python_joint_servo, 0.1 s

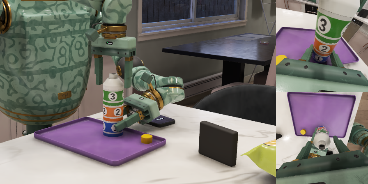R joints 126 23 -123 89 144 -86 151, 518 -138 151, 0 -1 -100, -96 -29 0, 73. L joints 54 -12 -23 45 109 -98 126, 519 -137 33, -24 -91 -34, -97 26 -1, 53. Torso joints 339. Camera 1354 -1004 421, -63 73 -24, 75 66 2
right.servo_j([2.203, 0.404, -2.155, 1.546, 2.506, -1.503, 2.631])
right.gripper.move(0.073)
left.servo_j([0.947, -0.201, -0.409, 0.793, 1.903, -1.717, 2.199])
left.gripper.move(0.053)
torso.move(0.339)

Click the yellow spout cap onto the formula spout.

right.servo_j([2.208, 0.400, -2.157, 1.541, 2.515, -1.508, 2.642])
left.servo_j([0.945, -0.201, -0.409, 0.793, 1.899, -1.713, 2.193])
left.gripper.move(0.040)
